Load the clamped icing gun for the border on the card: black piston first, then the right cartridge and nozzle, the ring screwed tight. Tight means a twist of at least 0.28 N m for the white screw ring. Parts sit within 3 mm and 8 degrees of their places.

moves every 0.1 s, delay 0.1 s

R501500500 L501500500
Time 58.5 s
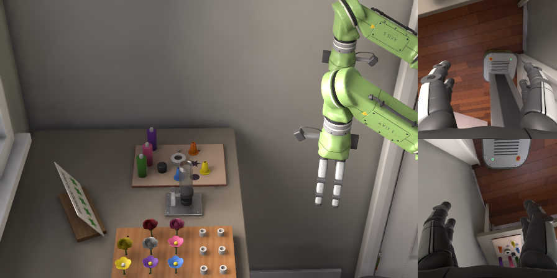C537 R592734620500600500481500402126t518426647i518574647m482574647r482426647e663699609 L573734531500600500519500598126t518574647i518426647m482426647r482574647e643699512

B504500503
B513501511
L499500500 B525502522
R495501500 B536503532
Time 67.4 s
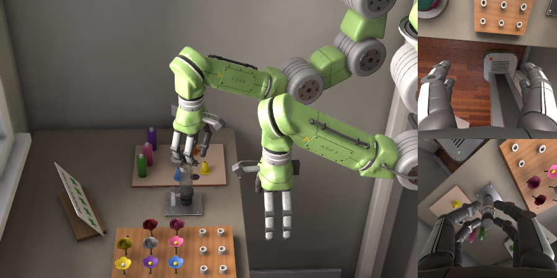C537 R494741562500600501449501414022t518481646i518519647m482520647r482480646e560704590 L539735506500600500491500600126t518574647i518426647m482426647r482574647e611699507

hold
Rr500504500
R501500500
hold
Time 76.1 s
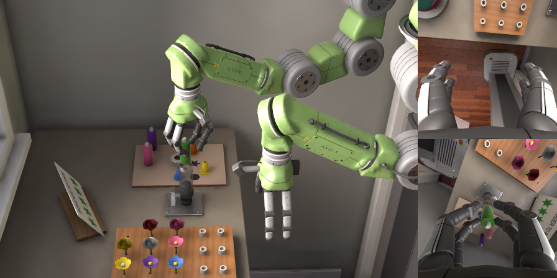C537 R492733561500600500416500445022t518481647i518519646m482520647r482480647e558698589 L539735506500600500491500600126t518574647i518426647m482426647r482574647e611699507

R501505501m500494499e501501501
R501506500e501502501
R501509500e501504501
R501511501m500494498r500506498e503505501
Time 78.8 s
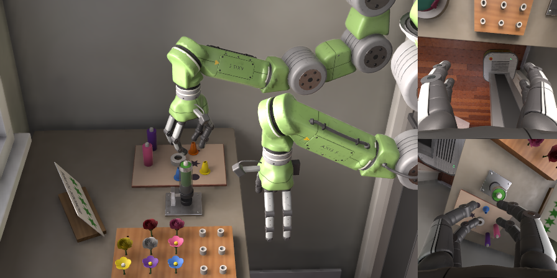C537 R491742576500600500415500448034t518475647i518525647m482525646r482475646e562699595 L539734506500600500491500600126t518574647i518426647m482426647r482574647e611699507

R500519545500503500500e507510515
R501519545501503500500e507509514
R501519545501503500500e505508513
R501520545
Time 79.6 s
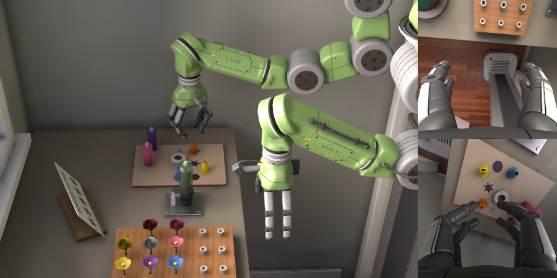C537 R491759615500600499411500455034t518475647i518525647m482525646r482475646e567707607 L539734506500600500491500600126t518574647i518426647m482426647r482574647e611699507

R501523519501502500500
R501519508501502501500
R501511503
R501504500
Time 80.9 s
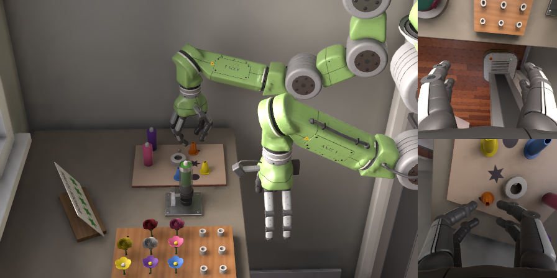C537 R491773623500600500409500458034t518475647i518525647m482525646r482475646e567713610 L539734506500600500491500600126t518574647i518426647m482426647r482574647e611699507

R501512500
R501505499
hold
R501500500
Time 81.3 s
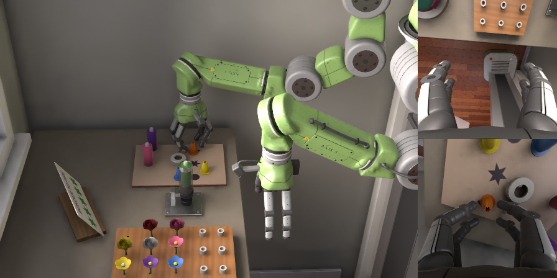C537 R491778623500600500409500458034t518475647i518525647m482525646r482475646e567715610 L539734506500600500491500600126t518574647i518426647m482426647r482574647e611699507

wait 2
Rt500503500i500497500m500498500r500502500
Rt500509500i500491500m500492500r500508500
Rt500511500i500489500m500489500r500511500
Rt500503499i500496499m500496499r500503499
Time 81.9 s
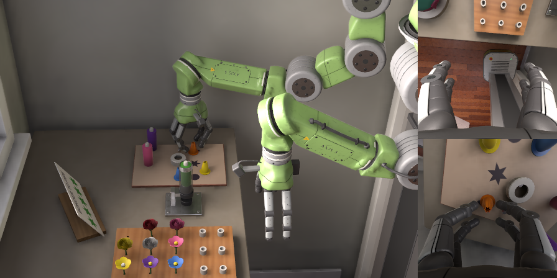C537 R491778623500600500409500458027t518479647i518522647m482522646r482478646e567715610 L539734506500600500491500600126t518574647i518426647m482426647r482574647e611699507

Rt500506498i500490497m500491497r500509497
Rt500510496i500486494m500487495r500513495
Rt500509497i500488496m500489497r500511497
R501498500t500508497i500488496
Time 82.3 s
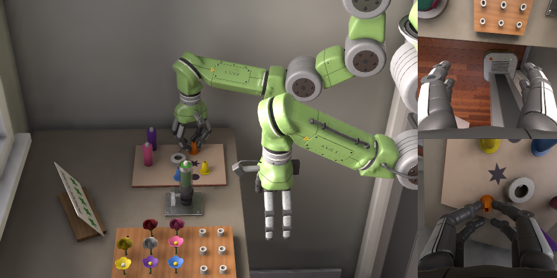C537 R491778623500600500409500458013t518485646i518514646m482510644r482489644e567715610 L539734506500600500491500600126t518574647i518426647m482426647r482574647e611699507

R501495499t500508497m500497499r500503499
R501488498t500509497i500487495m500496499r500504499
R500480496
R499473486m500496498r500504498
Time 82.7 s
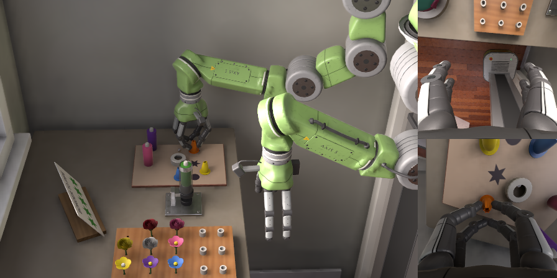C537 R491776623500600500409500458013t518485646i518514646m482506643r482493643e567714610 L539734506500600500491500600126t518574647i518426647m482426647r482574647e611699507

R499469476t500510497i500486495m500495498r500505498
R499469467t500510496
R498470461i500485494
R498472459
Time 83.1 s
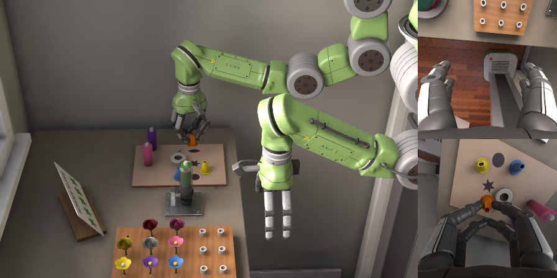C537 R490763613500600500409500458012t518486646i518514646m482506643r482493643e567711607 L539734506500600500491500600126t518574647i518426647m482426647r482574647e611699507

R498473459
R498473459
R498473459
R498473459
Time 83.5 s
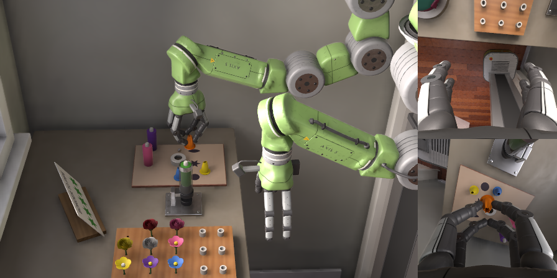C537 R489751595500600500409500458012t518486646i518514646m482506643r482493643e564706602 L539734506500600500491500600126t518574647i518426647m482426647r482574647e611699507

R498473459
R498475461
R499480464
R499491473
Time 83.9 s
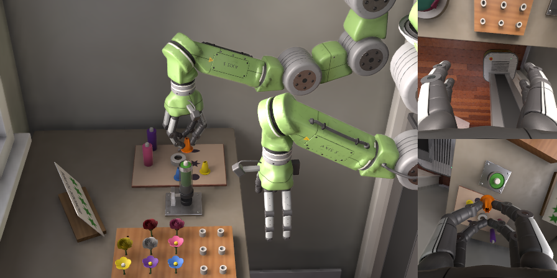C537 R488740577500600500409500458012t518486646i518514646m482506643r482493643e559700595 L539734506500600500491500600126t518574647i518426647m482426647r482574647e611699507

R500501483
R500504492
R501503499
R501501501
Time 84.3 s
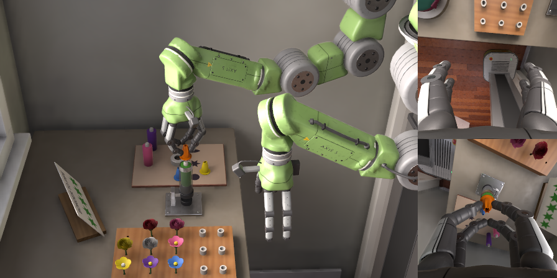C537 R488739568500600500409500458012t518486646i518514646m482506643r482493643e557699592 L539735506500600500491500600126t518574647i518426647m482426647r482574647e611699507

hold
hold
R501503501e501498500
R501506501
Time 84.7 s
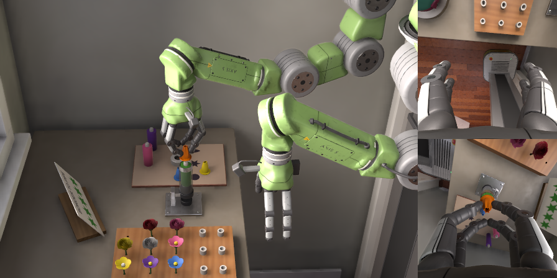C537 R488739568500600500409500458012t518486646i518514646m482506643r482493643e557699592 L539734506500600500491500600126t518574647i518426647m482426647r482574647e611699507

R501507501
R501506500
R501504500
R501505500
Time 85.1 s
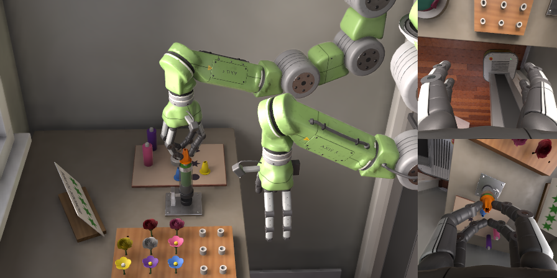C537 R487742568500600500409500458012t518486646i518514646m482506643r482493643e558700592 L539735506500600500491500600126t518574647i518426647m482426647r482574647e611699507

R501505500
R501504501
R501503501
R501502501
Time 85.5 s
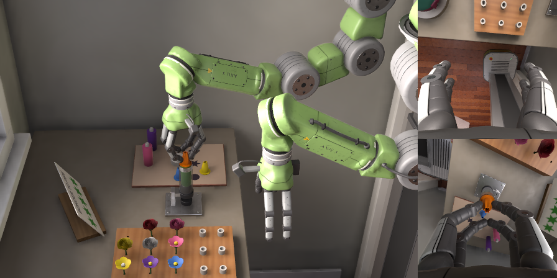C537 R487744568500600500409500458012t518486646i518514646m482506643r482493643e558701592 L539735506500600500491500600126t518574647i518426647m482426647r482574647e611699507

R501501500
R501500500
hold
hold
R501500500500499500500t500505498i500492497m500498499r500503499
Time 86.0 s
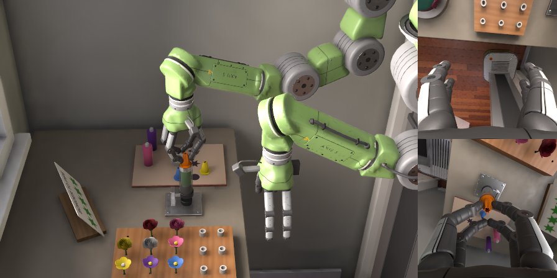C537 R487745568500600500409500458012t518486646i518514646m482506643r482493643e558702592 L539734506500600500491500600126t518574647i518426647m482426647r482574647e611699507

Rt500501500i500499500m500499500r500501500
R501500500500499500500t500499500i500501500m500501500r500499500
R501499501500498500500t500498500i500502500m500502500r500498500
R501495501500495500500t500498500i500502500m500502500r500498500
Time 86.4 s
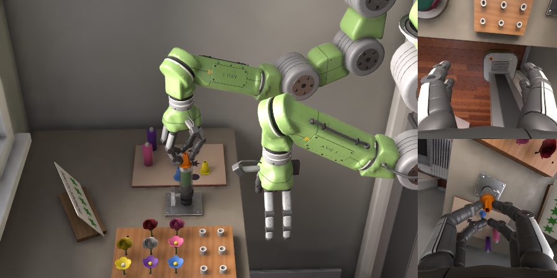C537 R487745568500600500410500456015t518485647i518516647m482507644r482492644e558702592 L539734506500600500491500600126t518574647i518426647m482426647r482574647e611699507

R501489501500492500500t500497500i500502500m500503500r500497500
R501480502500489501500t500492500i500508500m500512502r500489502
R500476507500485501500t500488500i500512500m500518502r500483502
R499485518501483500500t500491500i500510500m500516502r500484502
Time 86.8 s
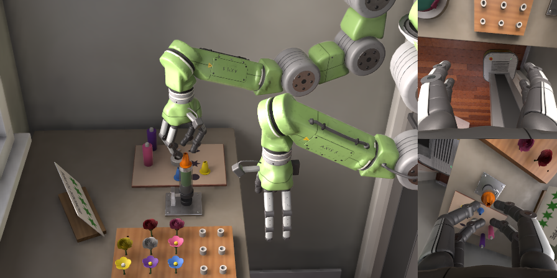C537 R487739569500600499417499444027t518478647i518521647m482515645r482485645e558699592 L539735506500600500491500600126t518574647i518426647m482426647r482574647e611699507

R497499529501483499500m500510501
R496513534500483500500m500505501r500495501
R497522533500483500500r500497501
R497524532500483500500
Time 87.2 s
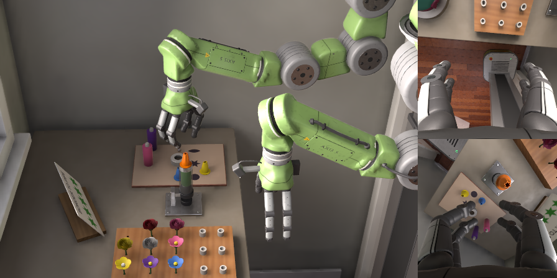C537 R486741581500600500435500424042t518471647i518529647m482528646r482472646e558697596 L539735506500600500491500600126t518574647i518426647m482426647r482574647e611699507

R497524532500483500500m500501500
R497524531500484500500
R497525531500484501500
R497526530501483501500
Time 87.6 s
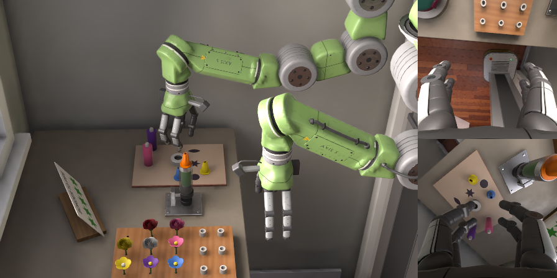C537 R484752595501600499456500410042t518471647i518529647m482529647r482471647e559701601 L539734506500600500491500600126t518574647i518426647m482426647r482574647e611699507

R498528528501483501500
R498529522500483500500e500506507
R499529515500484500500e499505505
R500523508501485501500e500505502
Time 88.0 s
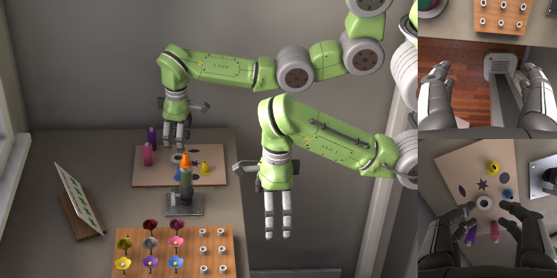C537 R482764606501600499481500402042t518471647i518529647m482529647r482471647e559704605 L539734506500600500491500600126t518574647i518426647m482426647r482574647e611699507

R501517503501486501500
R501510500500491501500
R501504500500496500500
hold
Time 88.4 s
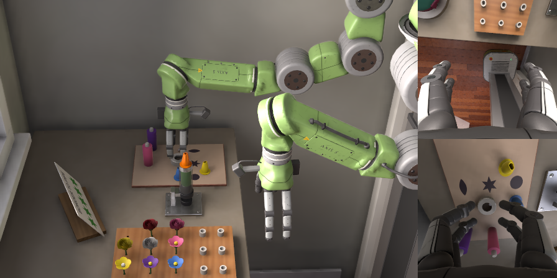C537 R482771608500600500498500400042t518471647i518529647m482529647r482471647e559706606 L539734506500600500491500600126t518574647i518426647m482426647r482574647e611699507

R501500500
hold
hold
R501505500
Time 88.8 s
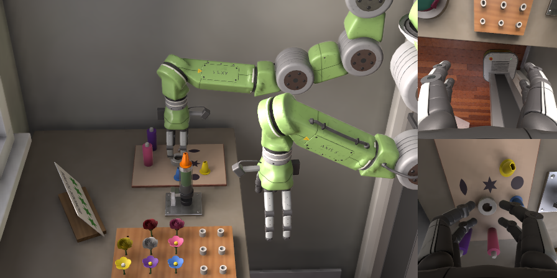C537 R482772608501600500498500400042t518471647i518529647m482529647r482471647e559706606 L539734506500600500491500600126t518574647i518426647m482426647r482574647e611699507

R501512500
R501517500
R501518500
R501513500
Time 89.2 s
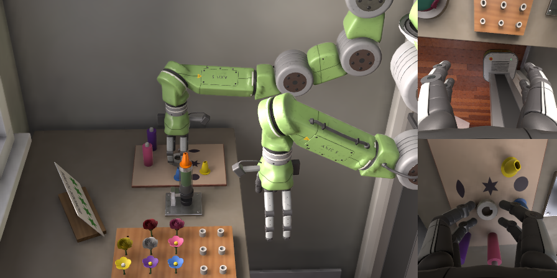C537 R482778608501600500498500400042t518471647i518529647m482529647r482471647e559708606 L539734506500600500491500600126t518574647i518426647m482426647r482574647e611699507

R501505500500500501500
R501501500
hold
hold
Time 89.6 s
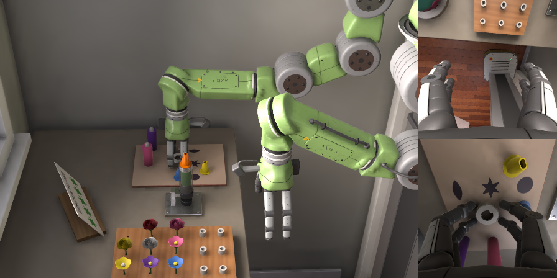C537 R482780608500600500498500400042t518471647i518529647m482529647r482471647e559709606 L539734506500600500491500600126t518574647i518426647m482426647r482574647e611699507

hold
R501499500t500505500i500495500m500495500r500505500
hold
Rt500505500i500495500m500495500r500505500
Rt500501500i500498500m500499500r500502500
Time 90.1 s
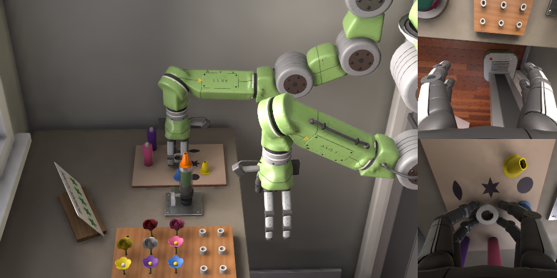C537 R482780608500600500498500400033t518476647i518525647m482525647r482475647e559709606 L539734506500600500491500600126t518574647i518426647m482426647r482574647e611699507

Rt500505499i500492498m500493498r500508498
Rt500502500i500498500m500498500r500503500
Rt500504499i500494499m500494499r500507498
Rt500509496i500486495m500485495r500515494
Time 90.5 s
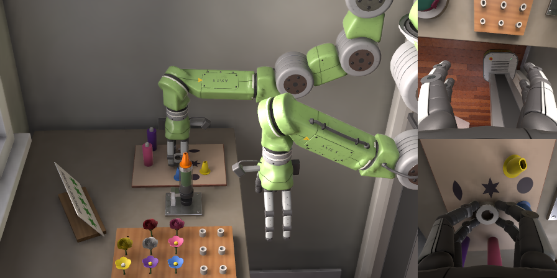C537 R482780608500600500498500400027t518479646i518522646m482523646r482478647e559709606 L539734506500600500491500600126t518574647i518426647m482426647r482574647e611699507

Rt500511496i500484494m500483494r500517494
Rt500508497i500488495m500486495r500514495
Rt500506498i500489496
R501497500m500488496r500513496
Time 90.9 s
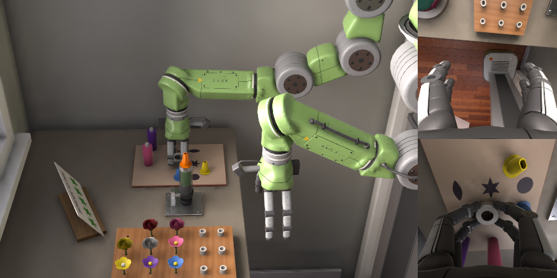C537 R482780608500600500498500400022t519481645i518519645m482520646r482479646e559709606 L539734506500600500491500600126t518574647i518426647m482426647r482574647e611699507

R501491500500498500500
R501483500500494500500
R501472499500489500500
R501461498500485500500
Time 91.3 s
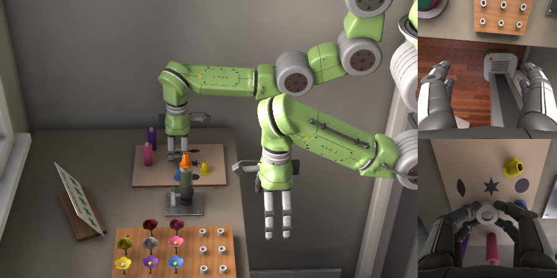C537 R482775608500600500505500400022t519481645i518519645m482520646r482479646e559708606 L539734506500600500491500600126t518574647i518426647m482426647r482574647e611699507

R502455491500482500500t499507498m500487496r500515495
R504454482500481499500t499508498i500487496m500485495r500517495
R505457472500481499500t500510497i500485495m500483494r500518494
R506462464500481500500r500518493
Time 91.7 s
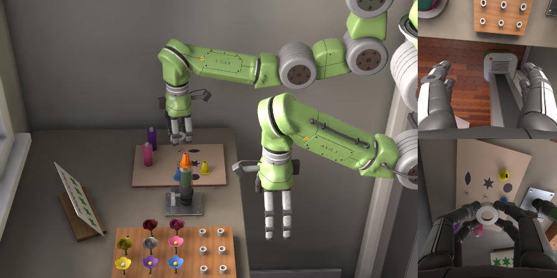C537 R483756603500600500531500405022t519481646i518519645m482520646r482480646e560702605 L539734506500600500491500600126t518574647i518426647m482426647r482574647e611699507

R507466460500480500500t500508497i500486495m500485495r500516494
R507468458500480499500t499506498i500489497m500487496r500514496
R508469458500481499500t499505498i500491497m500489496r500512496
R508468458500481499500t499504498i500492497m500490497r500511496
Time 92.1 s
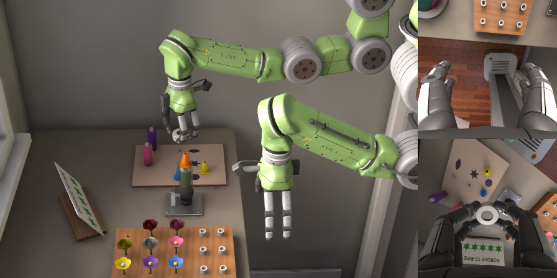C537 R486741585500600500558501418022t519481646i518519645m482520646r482480646e561694599 L539734506500600500491500600126t518574647i518426647m482426647r482574647e611699507

R507473459500481500500t500502499i500496499m500495498r500506498
R507481460499481500500m500494498r500508498
R506495469499482499500t500505498i500492498m500491497r500511496
R503509484500483500500t499507498i500489496m500487496r500514495
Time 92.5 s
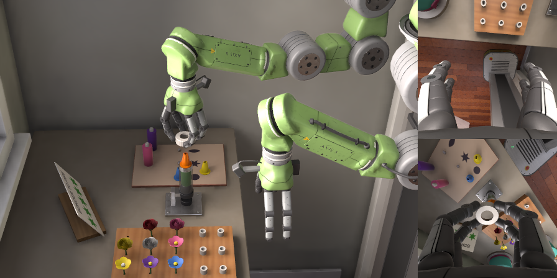C537 R489731567500600500579500439023t519480646i518519645m482521646r482479646e560687593 L539734506500600500491500600126t518574647i518426647m482426647r482574647e611699507

R502514496500487500500
R501509500499493500500t500507498i500488496m500487496r500514495
Rt500507498i500489497
Rt500506498i500490497m500488496r500513496
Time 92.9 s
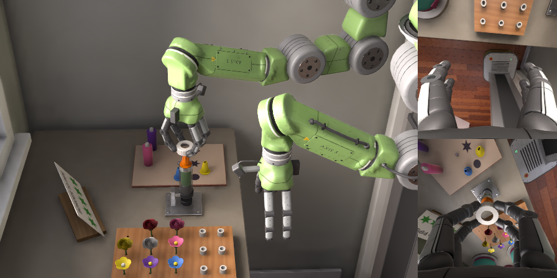C537 R489736564500600500588500452022t519481645i518519645m482520646r482479646e560688591 L539734506500600500491500600126t518574647i518426647m482426647r482574647e611699507

Ri500491497m500489496
Rt499505499m500490497r500512497
Ri501492498r501511497
R501500501500493500500t499505499m501491498
R501500501500481500500t500504498i501494498m501492498r501509497
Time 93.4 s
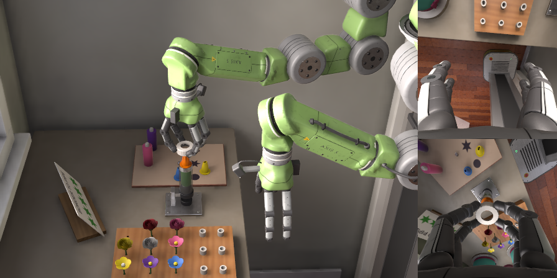C537 R489736564500600500588500452023t519480646i518519645m482520646r482479646e560689591 L539735506500600500491500600126t518574647i518426647m482426647r482574647e611699507

R501499501500469500500t500503499i501495499m501493498r501508498e500500500
R501499500500459500500t500502499i501496499m501494498r501507498
R501499500500453500500t499503499i501494498m501492497r501509497e500499500
R501499500500451500500t499505499i501493498m501491497r501510497e500502500
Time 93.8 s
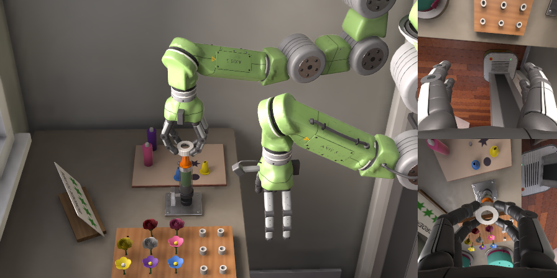C537 R489736565500600500600500494023t519480646i518520646m482521646r482479646e560688591 L539734506500600500491500600126t518574647i518426647m482426647r482574647e611699507

R501500500500451500500t500506498i501491497m501490496r501512496
R501499500500450500500t500506498i501491497m501489497r501512496e500501500 Le499499500
R502499500499450500500t500505498i501492497m501490497r501511496
R501500501499451500500i501493498m501491498r501510497e501501501
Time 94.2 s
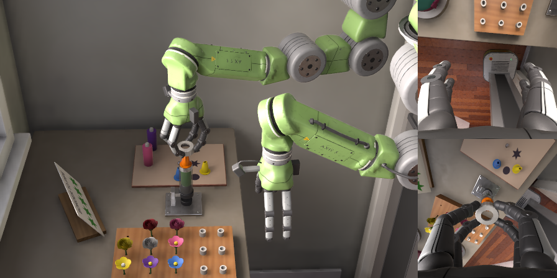C537 R489736564500600500577500564023t519481646i518519645m482520646r482479646e560688591 L539734506500600500491500600126t518574647i518426647m482426647r482574647e611699507

R501499501500451501500e500503500
R501499500500450501500i501492498m501490497r501511497
R501500500500450500500e499500500 Le499499500
R501500501500451500500
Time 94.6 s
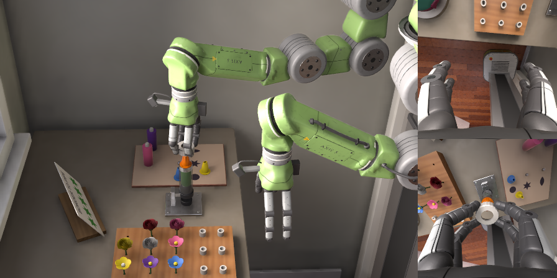C537 R489736564500600500513500599023t519481646i518519646m482521646r482479646e560688591 L539734506500600500491500600126t518574647i518426647m482426647r482574647e611699507

R501499501500456500500
R501499500500463500500t499504499i501492498m501491497r501510497
R501502500500475500500
R501507500i501493498m501491497r501509497
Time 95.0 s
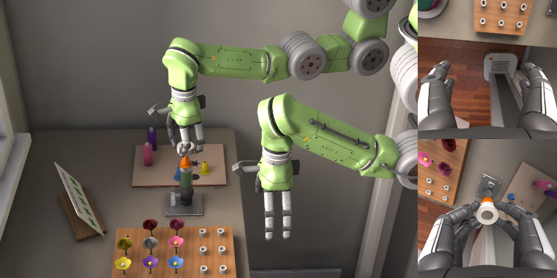C537 R489736564500600500445500584023t519480646i518519646m482521646r482479646e561686591 L539734506500600500491500600126t518574647i518426647m482426647r482574647e611699507

R501511500500498500500t500503499i501495499m501493498r501507498
R501514500t500501499i501497499m501495498r501505498
R501515500i501498499m501496498r501505498
R501514501i501497499m501495498r501506498
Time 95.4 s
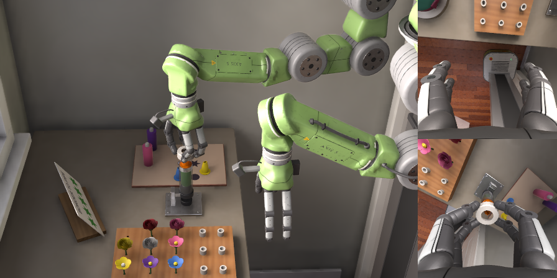C537 R489741564500600500441500581024t519480646i518520646m482521646r482479646e561688591 L539734506500600500491500600126t518574647i518426647m482426647r482574647e611699507

R501512501t499505499i501493498m501491497r501510497
R501509500t499509497i501487495m501486495r501515495
R501507500t500510497i501485495m501484494r501517494
R501506501t500508497i501487496m501485495r501516495
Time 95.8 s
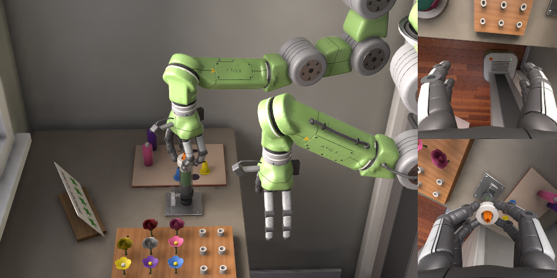C537 R489746564500600500441500581023t518480646i518519645m482521645r482479646e561691592 L539734506500600500491500600126t518574647i518426647m482426647r482574647e611699507

R501505501t500507498i501489497m501487496r501514496
R502503500i501489496m501487496r501513496
R502502500500507500500t499505498i501490496m501488496r501512496
R502502500500519500500t499506498i501489496m501488496r501512496
